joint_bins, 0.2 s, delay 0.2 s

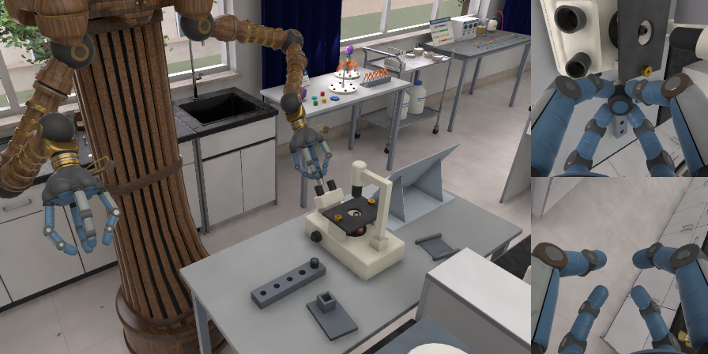R joints -87 -41 105 133 29 -91 109, 622 -519 469, 68 -21 -71, -19 -98 10, 50, tips 0 -35 179, 35 0 179, 0 35 179, -35 0 179. L joints 80 76 -120 126 29 -52 -79, 617 331 275, 57 -11 -81, 70 57 42, 25, tips 0 23 178, 22 0 179, 0 -22 178, -23 0 179. Torso joints 581. Base. Camera 1412 -750 1073, -60 61 -52, 72 70 -2

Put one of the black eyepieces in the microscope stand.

128 128 128 127 128 128 128 65 128 128 128 128 128 128 128 128 128 128 128 128 140 137 120 123 134 148 119 14 128 128 128 128 128 128 128 128 128 128 128 128 129 128 128 128
